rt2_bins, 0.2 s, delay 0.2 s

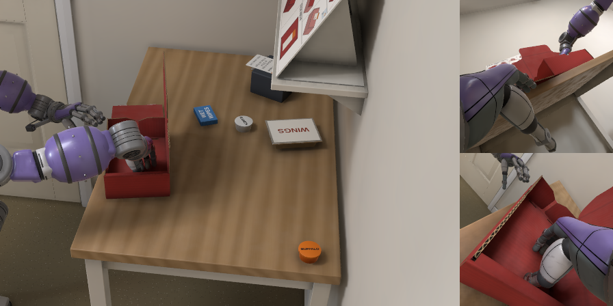R 608 -24 799, 20 6 -98, -17 98 2, 44, tips 15 17 124, 21 75 125, 4 77 125, -13 78 122. L 401 230 710, 80 -44 -42, -37 21 -91, 96, tips 15 10 124, 21 -104 125, 4 -104 125, -12 -105 122. Base. Camera 897 -1270 1892, -5 78 -63, 99 9 4

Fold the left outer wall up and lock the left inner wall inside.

0 128 128 128 128 128 128 125 128 128 129 128 129 128 128 128 128 128 128 128 144 133 132 128 128 126 77 127 123 128 128 133 128 128 134 128 128 133 128 128 128 128
